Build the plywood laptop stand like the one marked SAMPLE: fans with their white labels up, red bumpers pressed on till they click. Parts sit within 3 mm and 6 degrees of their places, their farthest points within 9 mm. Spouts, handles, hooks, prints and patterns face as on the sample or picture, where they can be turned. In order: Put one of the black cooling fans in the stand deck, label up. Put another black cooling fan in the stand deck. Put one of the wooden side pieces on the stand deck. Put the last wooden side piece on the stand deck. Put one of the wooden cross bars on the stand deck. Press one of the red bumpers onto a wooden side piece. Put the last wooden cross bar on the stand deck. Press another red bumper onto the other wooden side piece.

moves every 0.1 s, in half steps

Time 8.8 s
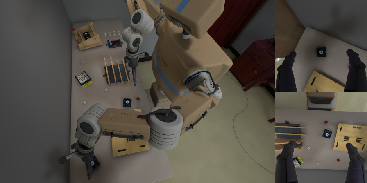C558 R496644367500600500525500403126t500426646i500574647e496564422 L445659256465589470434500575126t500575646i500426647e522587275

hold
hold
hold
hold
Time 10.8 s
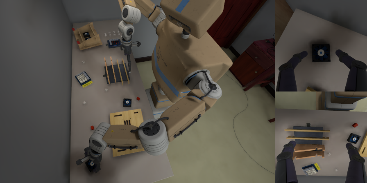C558 R487660408500600500525500403126t500426646i500574647e480571459 L445697255465589470434500575074t500546647i500456647e519610273

R503496502
hold
hold
hold
L503514499
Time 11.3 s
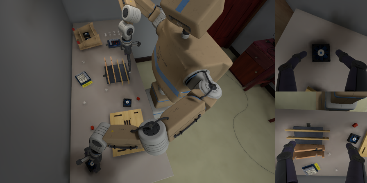C558 R487659408500600500525500403126t500426646i500574647e480571459 L445697255465589470434500575075t500546647i500455647e519610273

L503530499
L503542499
L502540501499500502500
L503532502
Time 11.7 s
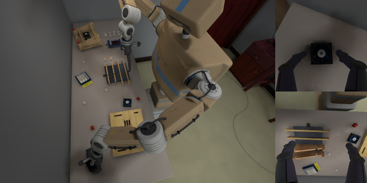C558 R487659408500600500525500403126t500426646i500574647e480571459 L445705255465589470434500575075t500546647i500455647e518615274

L502522504
L502510504
L503502502
hold
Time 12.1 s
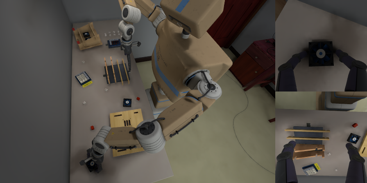C558 R487659408500600500525500403126t500426646i500574647e480571459 L445708255465589469434500575075t500546647i500455647e517617275

hold
Lt500489500i500505500
hold
hold
Li500505500
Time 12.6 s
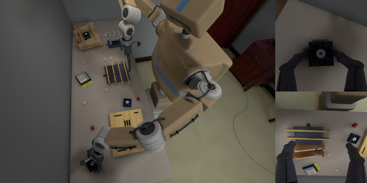C558 R487659408500600500525500403126t500426646i500574647e480571459 L445708255465589469434500575062t500537647i500459647e517617275

Li500505500
Li500505500
Lt500496499i500504500
Lt500489498i500514498
Lt500483496i500522495
